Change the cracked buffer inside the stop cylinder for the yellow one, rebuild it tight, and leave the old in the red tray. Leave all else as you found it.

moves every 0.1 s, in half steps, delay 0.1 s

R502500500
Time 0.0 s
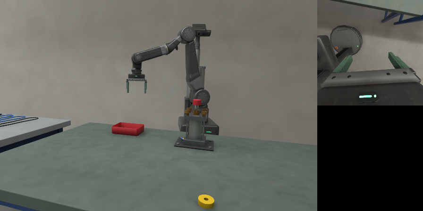C509 R467526589500600500400500504110e550426590

B504502497
B514505489
B528510478
B541514468
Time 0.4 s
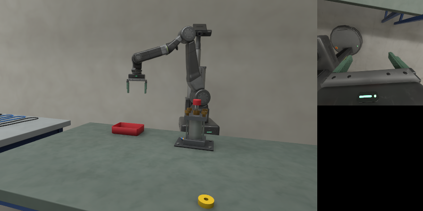C509 R468527588500600500400500507110e551426585

R503498493 B551518460
B556519456
B557519455
B553518458
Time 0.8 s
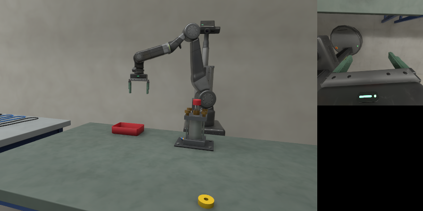C509 R472526578500600500402500519110e554426565

B546516463
B536512471
B523508481
B510504492
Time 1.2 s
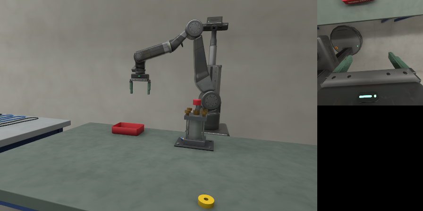C509 R474526570500600500404500528110e555426551

hold
hold
hold
hold
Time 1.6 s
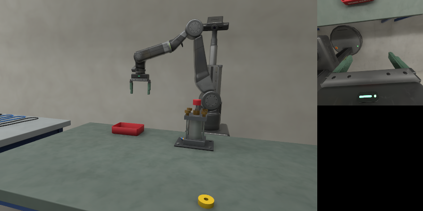C509 R474526571500600500404500528110e555426551

hold
hold
hold
R512496486500506500500
R523494468500514500500
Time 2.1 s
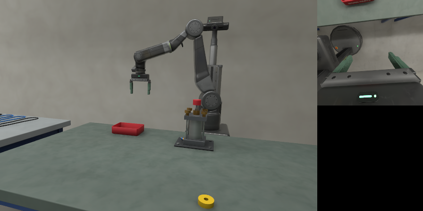C509 R475526571500600500404500529110e556426551

R540488438500524500500
R554484416500534500500
R566482401500540500500
R569480395500542500500
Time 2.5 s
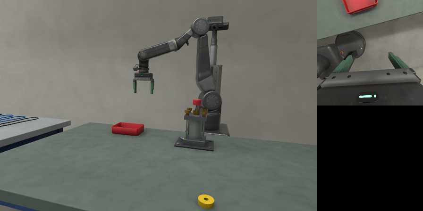C509 R484524557500600500412500548110e569423548

R571480392500544500500
R570480390498546500500
R570480390498546500500
R571480392498544498500
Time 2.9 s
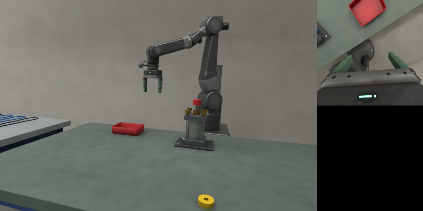C509 R499520534499600500433499574110e584422549

R573480392498544498500
R570480390500544498500
R570480390500544498500
R570482390498546498500
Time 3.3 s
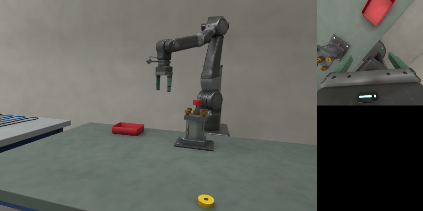C509 R517515508500600501464499593110e589422554

R570480390498546500500
R570480390498544500500
R570480390498544498500
R570482390498544498500
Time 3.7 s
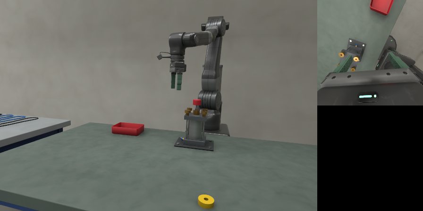C509 R530512489499600501492499600110e587422554

R567482395498542498500
R561484404498538498500
R545488429500530498500
R529492454500520498500
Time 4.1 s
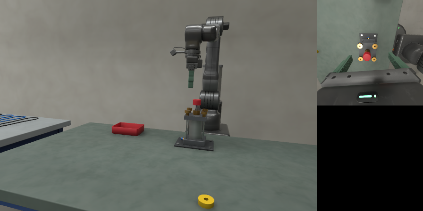C509 R544508468500600500522500598110e584422546

R512494478
R503498493498502500500
hold
hold
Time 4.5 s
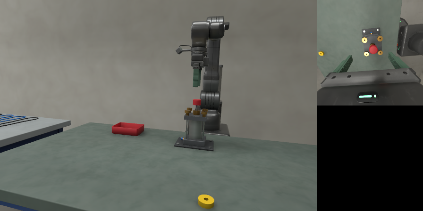C509 R547508464500600500528500596110e583422544

hold
R502486502500508500460
R505476503500518500460
R512484508500526500460
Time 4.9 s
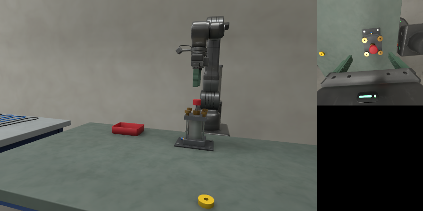C509 R547505464500600500534500594110e584422545

R521504517500530500500
R539530526500540500460
R550546532500548500460
R546544531500544500461
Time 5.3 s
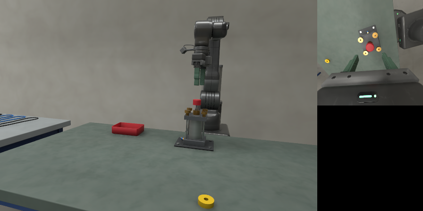C509 R554510469500600500560500580051e585422551

R532540523500536500500
R520550513500538498500
R511566506500544498500
R505580503500550500500
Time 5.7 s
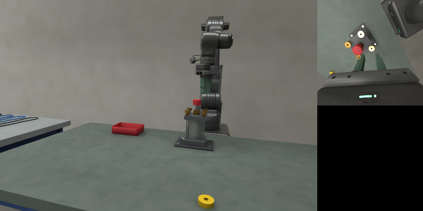C509 R559519472500600500578500563031e585422551

R500584502500550500500
R500568500498540500500
R500542500498526500500
R500518502500512500500
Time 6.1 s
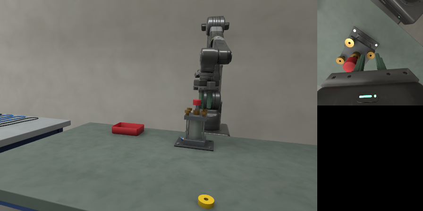C509 R559536473500600500594500533031e584422543

R500506502500504500469
R500500500
R500498500500498500500
R500498500500496500500
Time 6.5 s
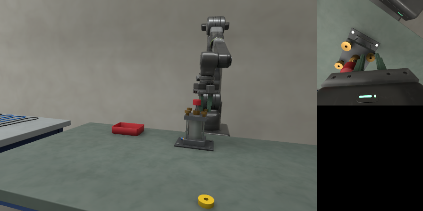C509 R559537473500600500595500531028e584422542

hold
hold
hold
hold
R498498500500450500500
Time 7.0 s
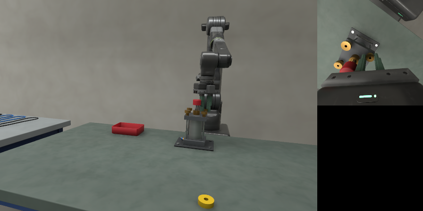C509 R560537473500600500595500532024e584422543

R498498500500400500500
R498498500500380500500
R498498500500378500500
R498498500500378500500
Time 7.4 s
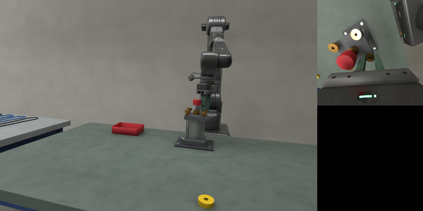C509 R560537473500600500543500590024e584422543

R498498500500378500500
R498498500500378500500
R498498500500376500500
R496498501500376500500
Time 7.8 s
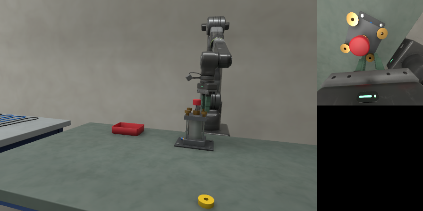C509 R560537473500600500457500590024e584422543

R496498501500378500500
R496498501500378500500
R496498501500378500500
R496498501500378500500
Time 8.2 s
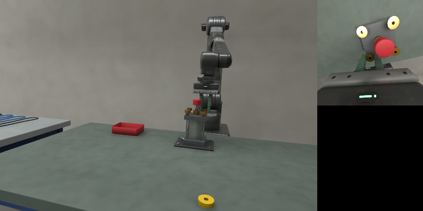C509 R560537473500600500403500523024e584422543

R496498501500376500500
R496498499500376500500
R496498499500378500500
R496498499500378500500
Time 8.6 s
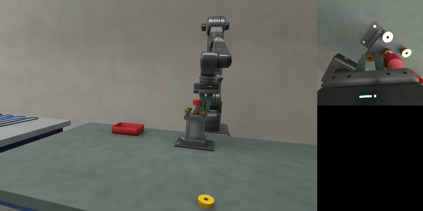C509 R559536473500600500429500430024e584422543

R496498499500378500500
R496498499500378500500
R498498498500378500500
R498498498500378500500
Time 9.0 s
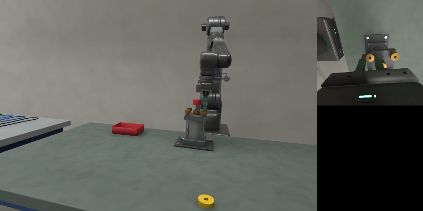C509 R559536473500600500499500400024e584422543

R498498498500376500500
R498498498500376500500
R498498498500386500510
R498498498500426500506
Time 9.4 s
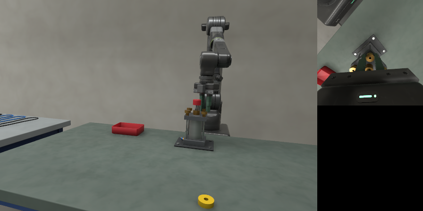C509 R559536473500600500581500441024e584422543

R498498498500478500500
R498498500500542500500
R501500504500592500500
R501500504500616500500
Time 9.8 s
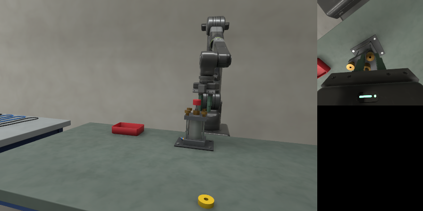C509 R559536473500600500561500420030e584422543

R500500502500622500500
R500500500500622500500
R500500500500620500500
R500498500500620500500
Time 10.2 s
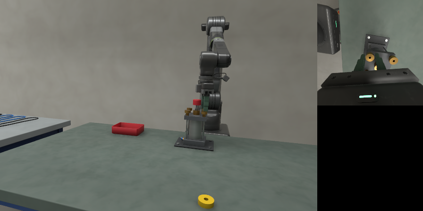C509 R559536473500600500476500403030e584422543

R500498500500620500500
R502500500500620500500
R500500502500622500500
R498500502500622500500
